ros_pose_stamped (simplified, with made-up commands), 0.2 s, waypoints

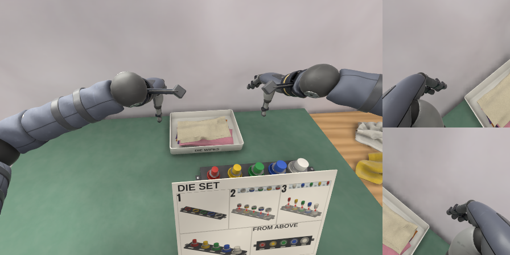R 600 -230 283, 23 9 -97, 94 22 25, 96, tips 15 -12 123, 21 106 124, 4 106 126, -12 107 122, -28 104 102. L 575 99 283, 24 -5 -97, -97 6 -24, 96, tips 15 12 123, 21 -102 126, 4 -107 125, -13 -107 122, -28 -105 102. Base. Head 0 48. Camera 129 0 660, 67 0 -74, 0 -100 0
right_pose: {position: {x: 0.6004, y: -0.2300, z: 0.2834}, orientation: {x: 0.617, y: 0.777, z: 0.108, w: 0.064}}
right_gripper: {position: 0.0960}
right_thumb: {thumb_x: 0.0152, thumb_y: -0.0123, thumb_z: 0.1229}
right_index: {index_x: 0.0210, index_y: 0.1060, index_z: 0.1241}
right_middle: {middle_x: 0.0038, middle_y: 0.1059, middle_z: 0.1258}
right_ring: {ring_x: -0.0123, ring_y: 0.1070, ring_z: 0.1218}
right_little: {little_x: -0.0283, little_y: 0.1041, little_z: 0.1024}
left_pose: {position: {x: 0.5753, y: 0.0991, z: 0.2826}, orientation: {x: -0.678, y: 0.725, z: -0.101, w: 0.071}}
left_gripper: {position: 0.0960}
left_thumb: {thumb_x: 0.0147, thumb_y: 0.0124, thumb_z: 0.1229}
left_index: {index_x: 0.0213, index_y: -0.1015, index_z: 0.1256}
left_middle: {middle_x: 0.0036, middle_y: -0.1068, middle_z: 0.1250}
left_ring: {ring_x: -0.0126, ring_y: -0.1066, ring_z: 0.1218}
left_little: {little_x: -0.0279, little_y: -0.1047, little_z: 0.1020}
base: {forward: 0.0000, left: 0.0000, turn_left: 0.000}
head: {pan: 0.000, tilt: 0.839}

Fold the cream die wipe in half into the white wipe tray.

finished: true
